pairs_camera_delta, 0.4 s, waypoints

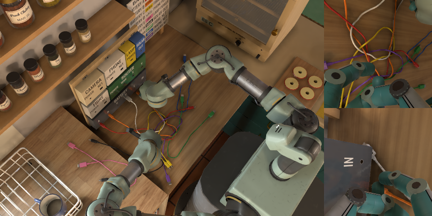R -77 -94 1481, -24 -20 95, 25 93 26, 15, tips 0 27 101, 8 5 147, -9 5 147. L -44 106 1301, 3 -23 97, 7 -97 -23, 21, tips 0 -28 101, 12 -7 146, -12 -6 146. Base. Camera 1333, 2 -45 -89

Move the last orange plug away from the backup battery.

R: position x=-12 y=-4 z=+38 rotation rx=-0.1 ry=+2.1 rz=+4.0 grip=-1 thumb thumb_x=+0 thumb_y=-1 thumb_z=-3 index index_x=+0 index_y=+0 index_z=+0 middle middle_x=+0 middle_y=+0 middle_z=+0 | L: position x=+0 y=+0 z=+0 grip=-1 thumb thumb_x=+0 thumb_y=+0 thumb_z=-2 index index_x=+0 index_y=+1 index_z=+0 middle middle_x=+0 middle_y=+0 middle_z=+0 | base forward=+0 left=+0 turn_left=+0.0
